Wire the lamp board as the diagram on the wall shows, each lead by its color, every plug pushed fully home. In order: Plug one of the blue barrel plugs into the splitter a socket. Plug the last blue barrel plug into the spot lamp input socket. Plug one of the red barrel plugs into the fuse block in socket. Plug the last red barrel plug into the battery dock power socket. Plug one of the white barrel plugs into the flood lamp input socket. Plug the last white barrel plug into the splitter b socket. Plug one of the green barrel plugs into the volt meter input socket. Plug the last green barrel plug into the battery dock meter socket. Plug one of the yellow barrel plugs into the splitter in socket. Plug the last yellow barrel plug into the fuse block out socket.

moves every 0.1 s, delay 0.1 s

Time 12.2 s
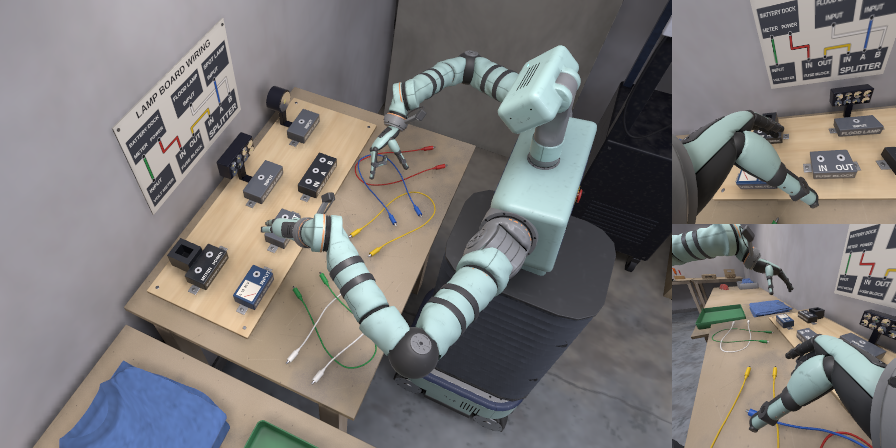C553 R535765491523572434406500467059t513490603i513586605m505537563e598751578 L472754438503582557600500496081t513510603i518411604m503411605e536728350

R501516503t500513490i500490489
R500532503t500512487i500491489
R501540501t500510490i500492494
R502542498t500504495i500497497
R503541496t500503498i500498499
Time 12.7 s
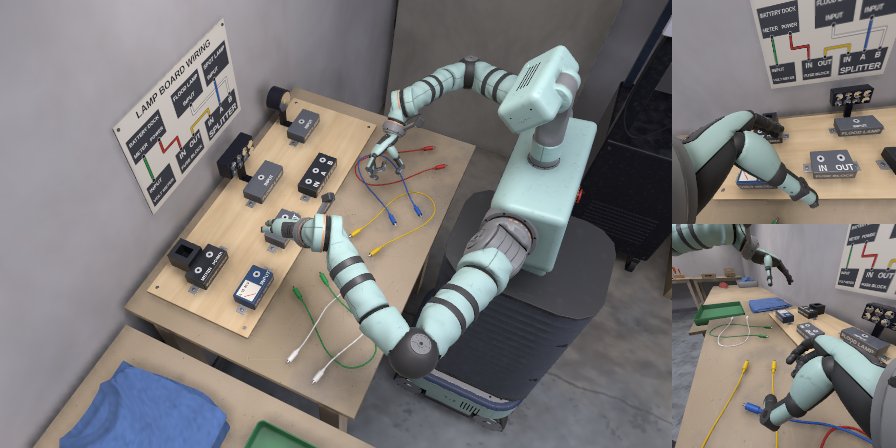C553 R534775492524572434406500466031t513509593i513568593m505537563e600758577 L472754438503582557600500495081t513510603i518411604m503411605e536728351

R504536493t500502499
R504530492t500508498i501493498m500500498
R504522493t500502500i500498500m500500499
R504515494t500507499i501493498m500500499
R503507496t500498501i500502501m500500501
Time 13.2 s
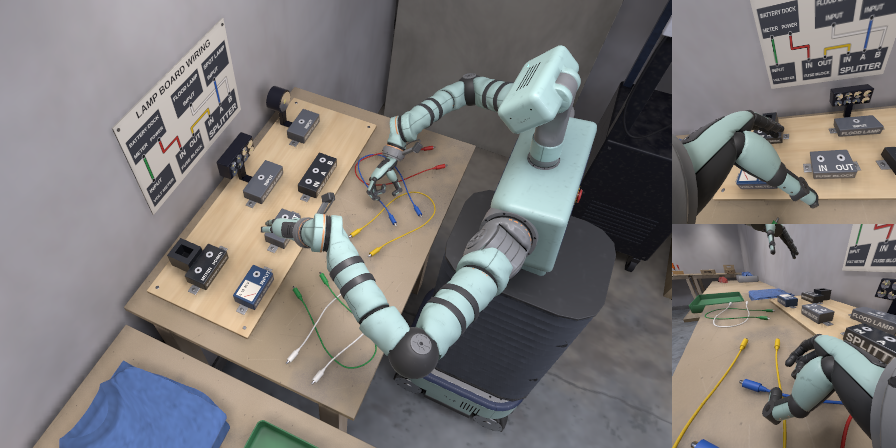C553 R536794488524572434406500466022t513516590i514562591m505537562e603769574 L472754438503582557600500495081t513510603i518411604m503411605e536728350

Rt500498500
hold
R501498501
R502499499t500502500i500497500
R504503489500499501500t501504500i501495500
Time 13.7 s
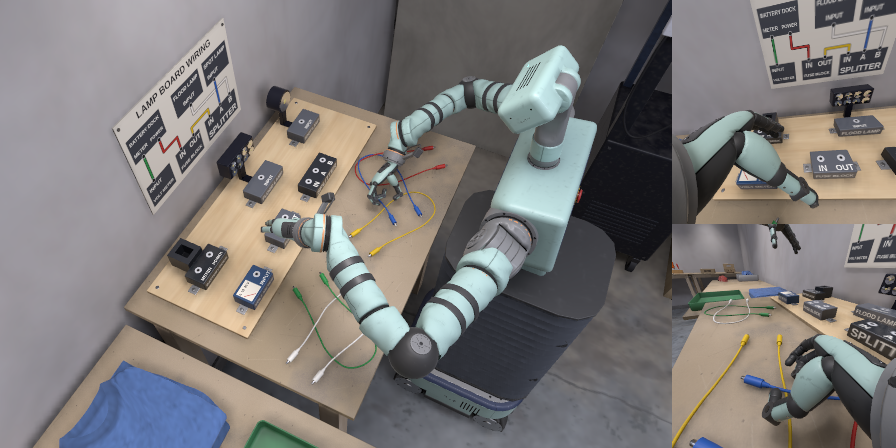C553 R536796487523572434406500466024t513514590i514564592m505537563e603771573 L472754438503582557600500495081t513510603i518411604m503411605e536728350

R507509479500497500500t501504500i501495500
R507513479500497500500t501503500i501495500
R505515484500498500500t500502500i500495500
R504513492500498500500t500503500i500495500
R503509498t500503500i500495500
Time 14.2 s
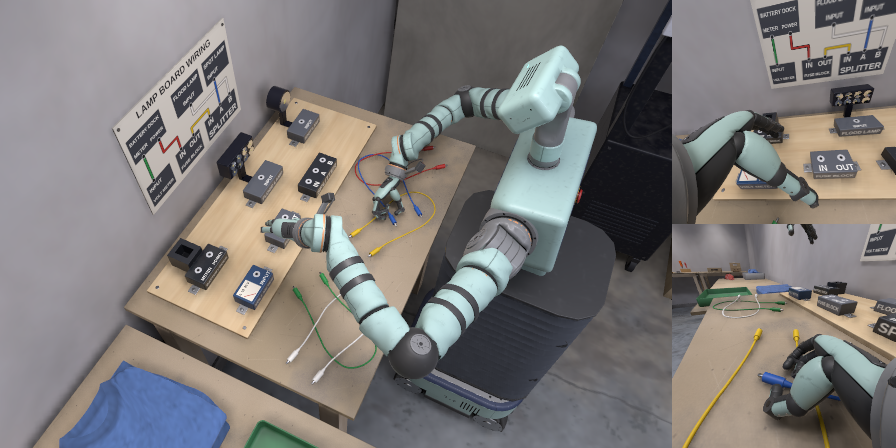C553 R538803478526572436407500462015t514519590i515556592m505537563e601776568 L472754438503582557600500496081t513510603i518411604m503411605e536728351

R502504501t500503500i500495500
Rt500503500i500495500
Rt500504500i501495500
Rt500504500i501495500
Rt499504500i500495500
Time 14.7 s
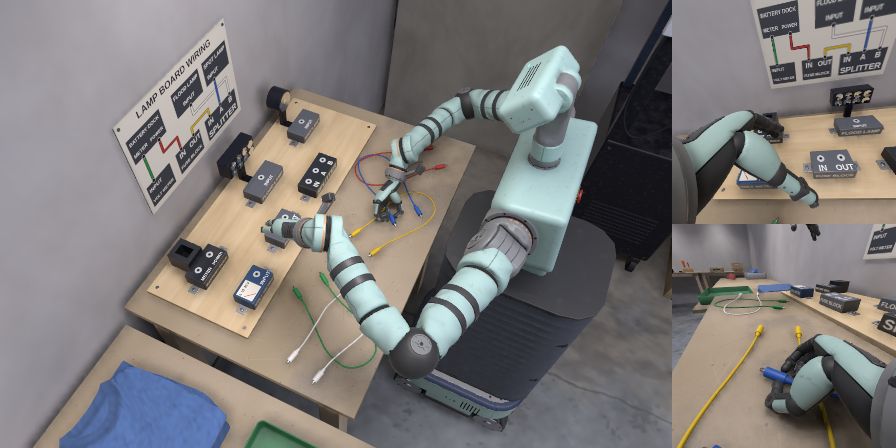C553 R539804478526572436408500462008t515523590i515550592m505537563e601777567 L472754438503582557600500496081t513510603i518411604m503411605e536728351

Rt499499500i500495500
Rt499500500i500499500
Rt500513494i502489493m500500498
Rt502524486i505480484m500500497
Rt504531478i506475475
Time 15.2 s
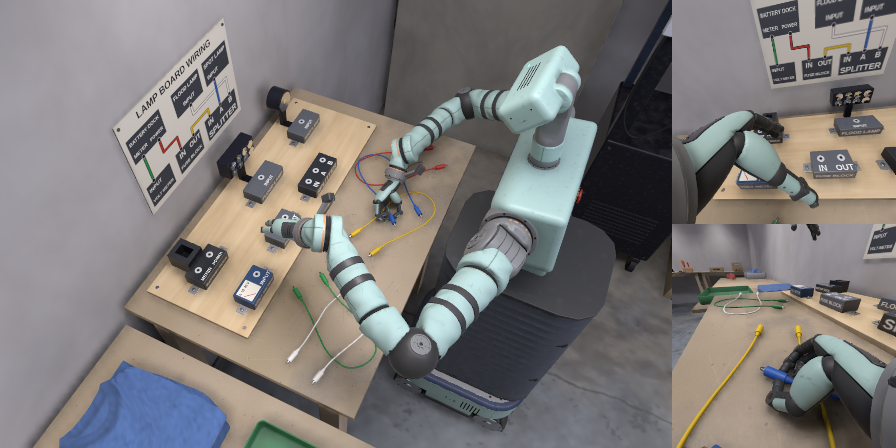C553 R539805478526572436408500462004t516525590i517546591m505537562e601777567 L472754438503582557600500495081t513510603i518411604m503411605e536728351

R501500500m501500497
Ri507475476
Rt504529479m500500498
R501497501t504529478i507474475m500500498
R501485502500501500500m500500498
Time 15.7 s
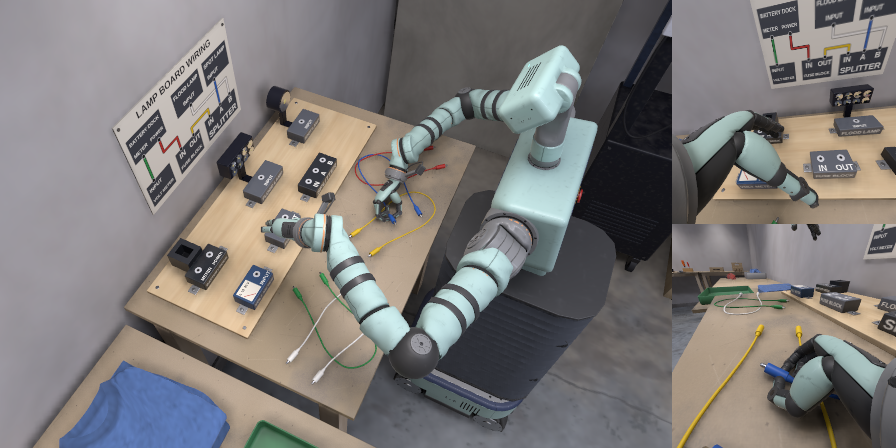C553 R539804478526572436408500462002t516528589i516546591m505538558e601777567 L472754438503582557600500495081t513510603i518411604m503411605e536728351

R501470504500502500500m500500498
R502457507500504500500t503525482i506475478m500500498
R503449511500505500500t503523485i506477482m500500498e497474515
R503446515500506500500t503525483i506475479m500500498
R503447517500507500500t503527479i507474475m500500498
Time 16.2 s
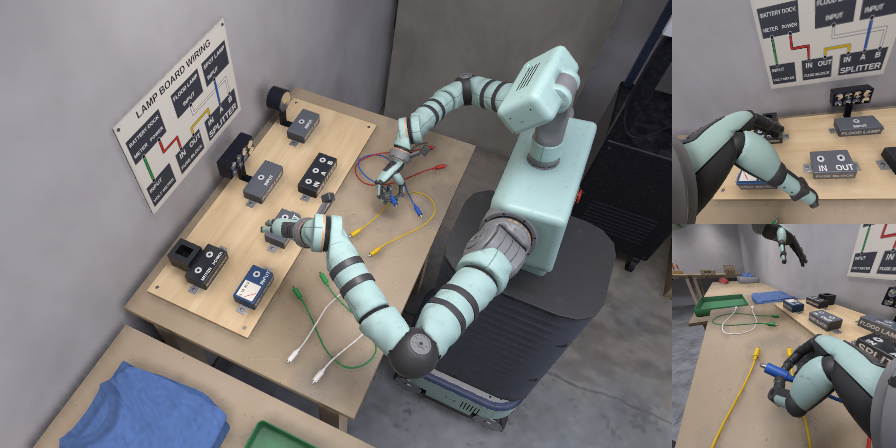C553 R539788481523572435406500467001t516529589i516547592m505538555e599767573 L472754438503582557600500495081t513510603i518411604m503411605e536728350

R503448519500507500500t504528477i508473472m500500498
R503449520499507500500
R503449521499507500500t504528478i508472473
R503449522500507500500
R503450522500507500500
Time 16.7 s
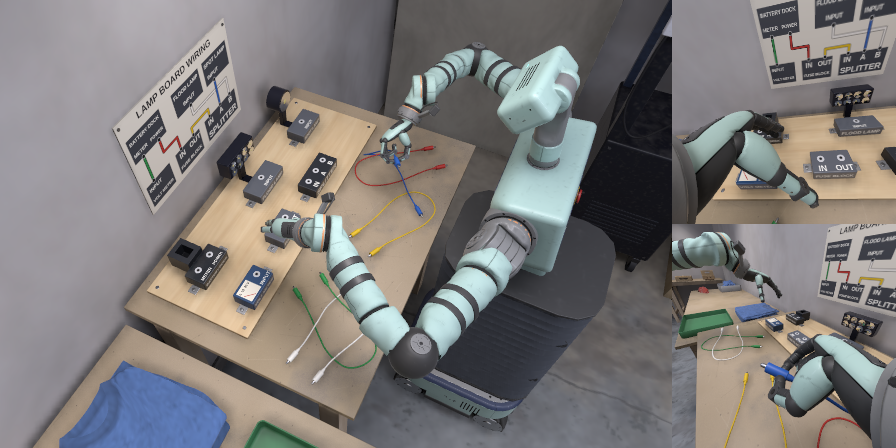C553 R539757493512572432402500482001t516529589i515547592m505538553e602747582 L472754438503582557600500495081t513510603i518411604m503411605e536728350

R503450522500507500500
R503450523500508500500
R503450523500508500500
R503450522500507500500
R503449521500507500500
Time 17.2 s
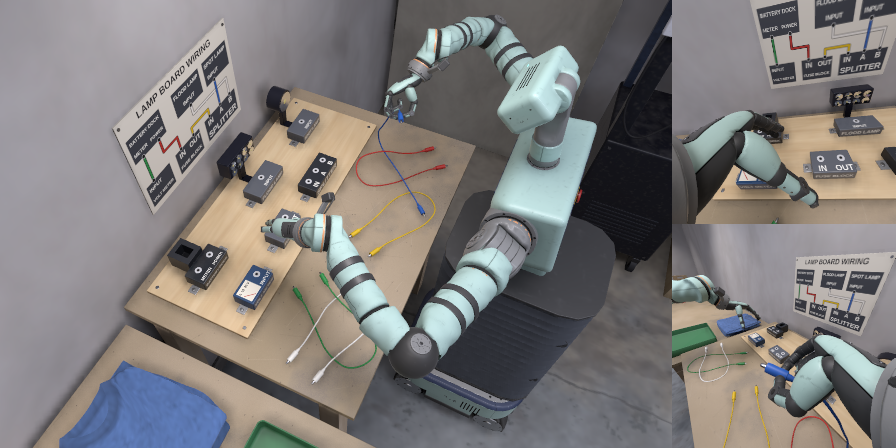C553 R540733504503572431400500495001t516529589i515547592m505538553e610728586 L472754439503582557600500495081t513510603i518411604m503411605e536728350

R503449521500507500500
R503449520500507500500
R503448519500507500500
R503448517500508500500
R502448514500508501500
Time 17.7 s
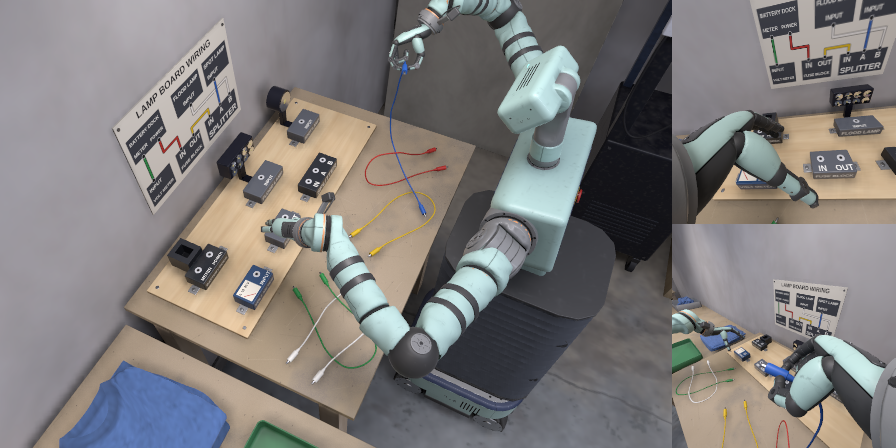C553 R541702516493572431401500510001t516529589i515547592m505538553e616712585 L472754439503582557600500496081t513510603i518411604m503411605e536728351

R502449512500507501500
R502454508500505500500
R502462505500504500500
R502471502
R502480501
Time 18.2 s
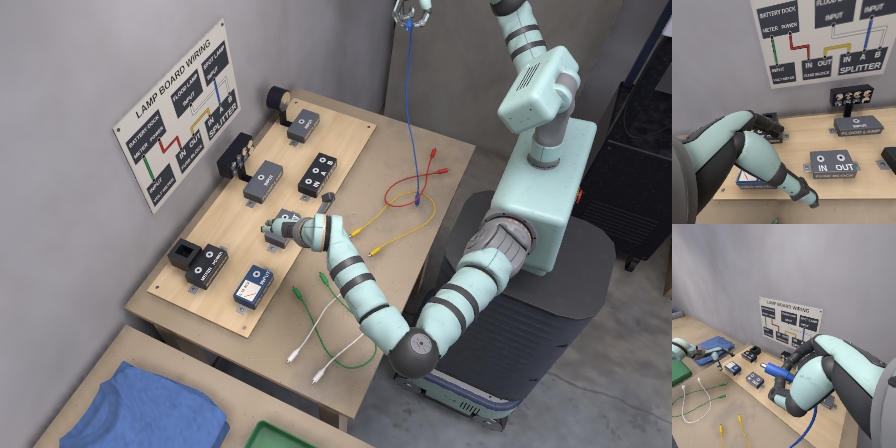C553 R541678521486572432402500520001t516529589i515547592m505538553e614699579 L472754438503582557600500496081t513510603i518411604m503411605e536728351

R501489501
hold
R502499500
hold
hold
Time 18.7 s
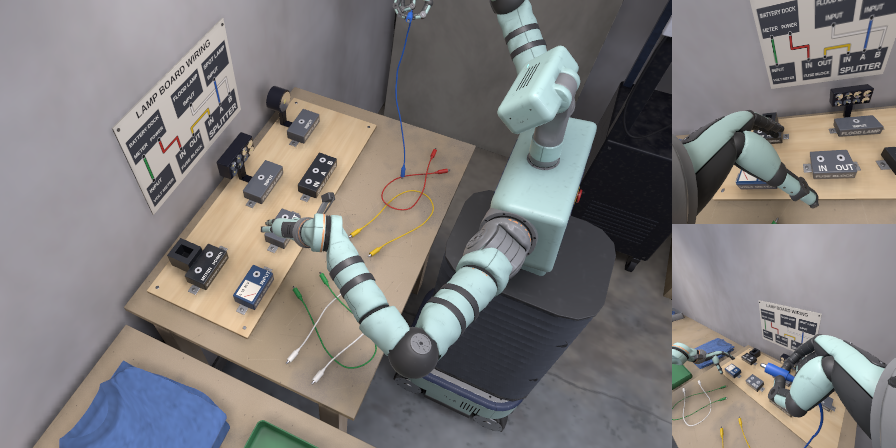C553 R541674521486572432402500521001t516529589i515547592m505538553e613696577 L472754439503582557600500495081t513510603i518411604m503411605e536728351

hold
hold
hold
hold
R504498506
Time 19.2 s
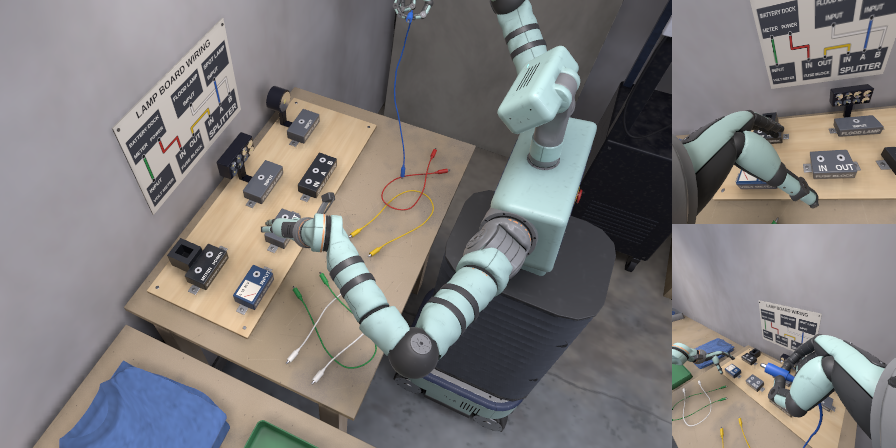C553 R541674521486572432402500521001t516529589i515547592m505538553e613696577 L472754438503582557600500496081t513510603i518411604m503411605e536728351

R506498512
R509502519
R511508524
R512519527t504527480i508473474
R512530527t503524484i507475479m500500499
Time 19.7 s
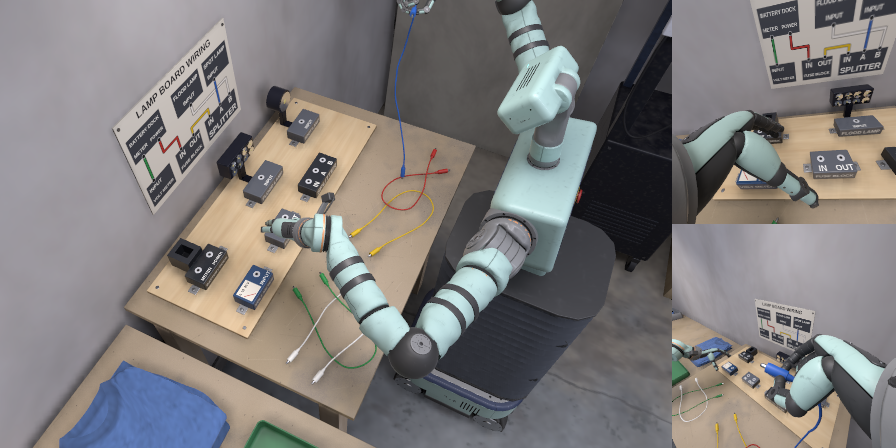C553 R544676529486572432402500521001t516529589i515547592m505538553e618699580 L472754438503582557600500495081t513510603i518411604m503411605e536728351

R510537523t502520487i505478482m500501498
R508541517t502519489i505479485m500500499
R506544512t502522487i505477482
R504544508t503524483i506476478m500499501
R503539505t504527480i507474475
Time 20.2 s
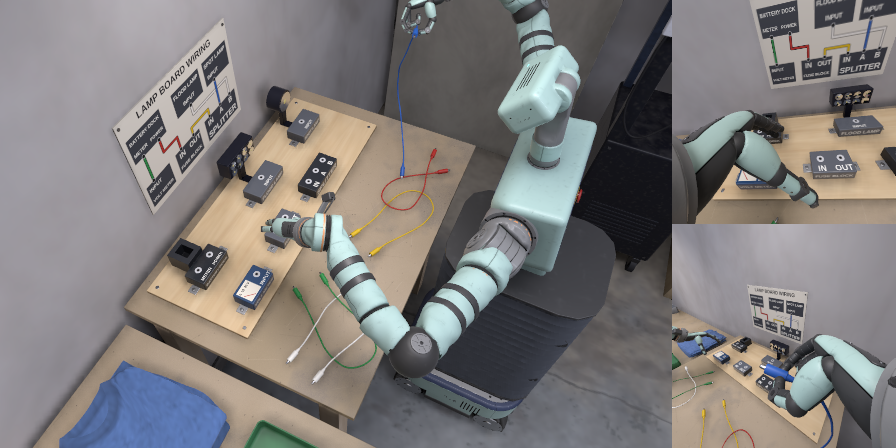C553 R548700540485572432402500521002t515528590i516547592m505538551e633711587 L472754439503582557600500495081t513510603i518411604m503411605e536728351

R503533503t505529477i508473472
R502528502t504528479i507473474
R502523501t503524483i506475478m500501499
R502518500t502521487i505478482
R501513500t502517490i505481486
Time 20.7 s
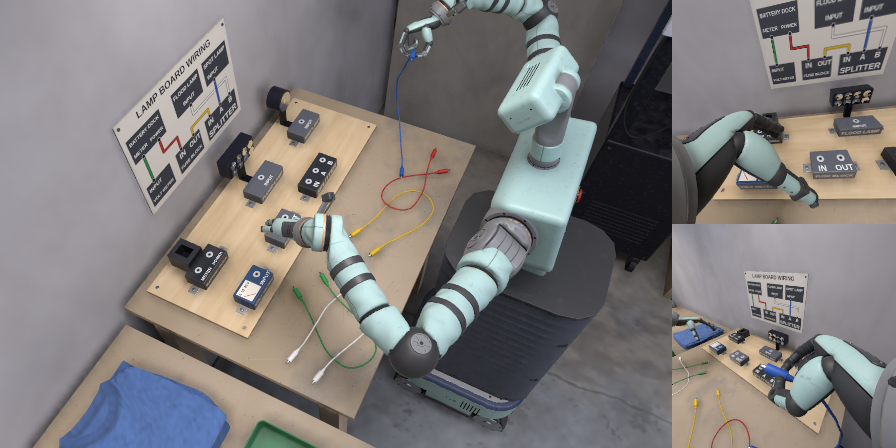C553 R549716542486572432402500521001t516529590i515547592m505538552e642717588 L472754439503582557600500495081t513510603i518411604m503411605e536728351

R501507500t501515493i503483489
hold
hold
Rt502516491m500499501
hold
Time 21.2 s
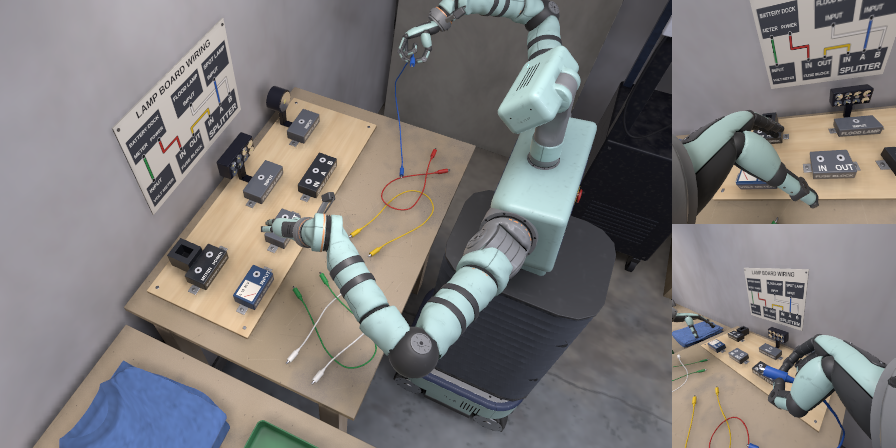C553 R549720542486572432402500521003t514527591i516546593m505539551e643718588 L472754439503582557600500495081t513510603i518411604m503411605e536728351

hold
R489498503503500500500
R477499507506499500500
R471502509511498500500t503518490i503483487
R469505509515497501500t504521487i504480484
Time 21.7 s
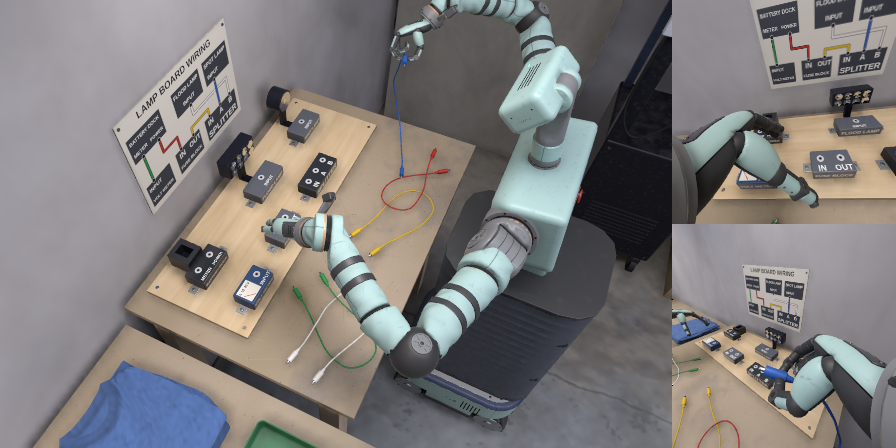C553 R544720543486575435402499520002t514527590i516546593m505538552e637719589 L473754439502582556600500496081t513510603i518411604m503411605e536728351

R470507508518496501500t504524484i505478481
R471509508519496501500t505526482i506476478
R472511507519497501500t505528479i507475475
R473513507519497501500t506530476i508473472
R473514507518496501500t505530476
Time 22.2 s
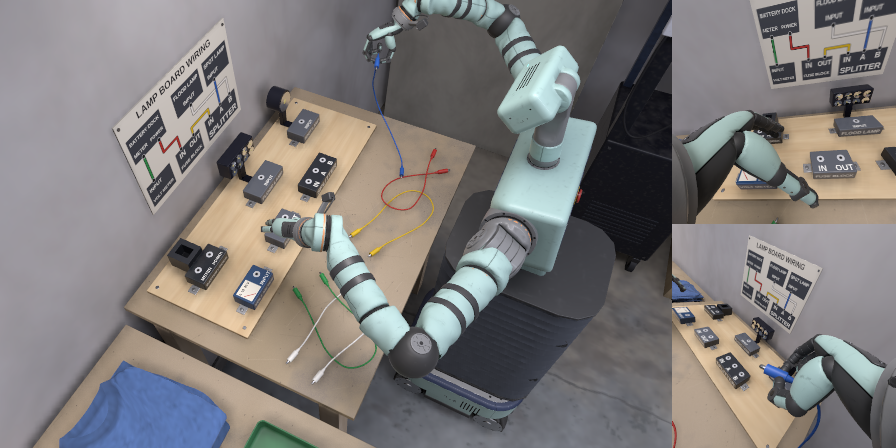C553 R526726550490593464401494511001t516528590i515546592m505538552e617720587 L472754439502582557600500496081t513510603i518411604m503411605e536728350

R474515508518496501500t504529477
R474516507519496501500
R474516507519496501500
R475517506519496501500
R476518506519496501500
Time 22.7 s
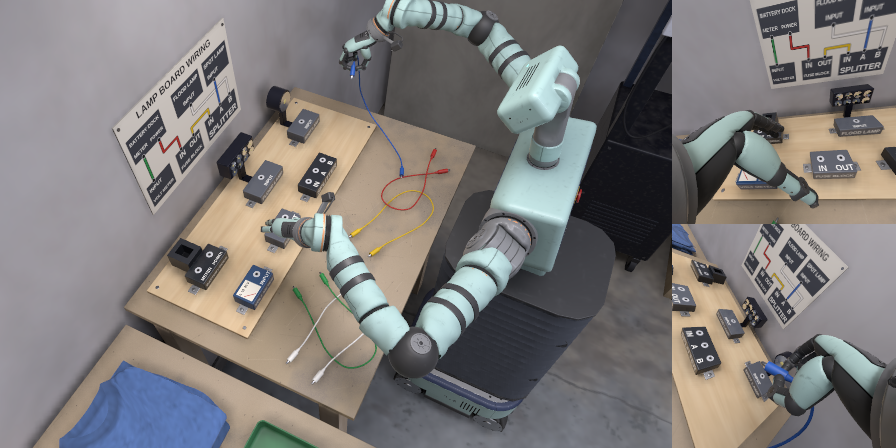C553 R510736555492600497400492500000t517530590i515548592m505538552e603722582 L472754439503582556600500496081t513510603i518411604m503411605e536728350

R476519507519496501500
R476520507518497501500
R477520506518496502500
R477520506519496502500
R478522506519496501500
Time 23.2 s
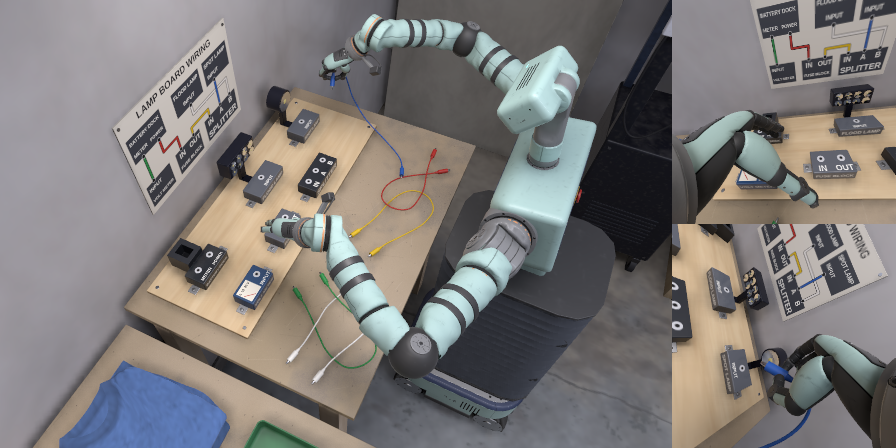C553 R497747560490595530401492490000t517530590i515548593m505538552e592726576 L472754438503582557600500496081t513510603i518411604m503411605e536728350

R478522506519496501500
R479523505518496501500
R480524505518496501500
R481526505519496501500
R482526505519495501500
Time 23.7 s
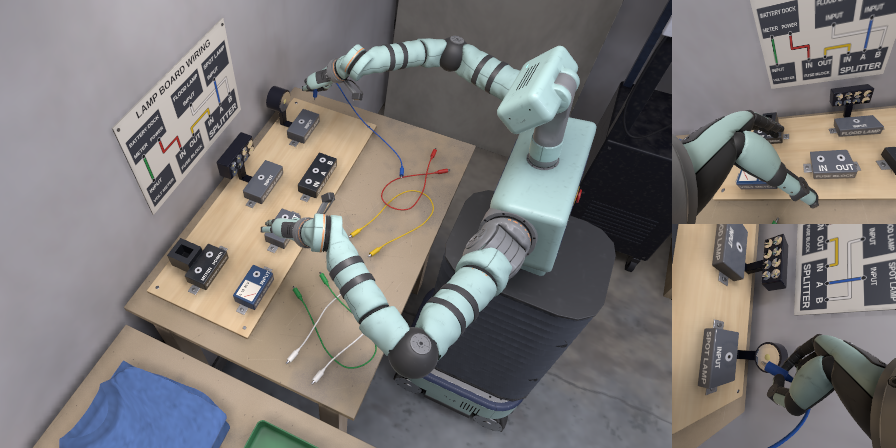C553 R484760564486579559402497481000t517530590i515548593m505538552e582732569 L472754438503582557600500496081t513510603i518411604m503411605e536728350

R483528505518495501500t502527478i508472470
R484530505517496501500
R486532504513497501500
R488532503508498501500
R493526502504499500500
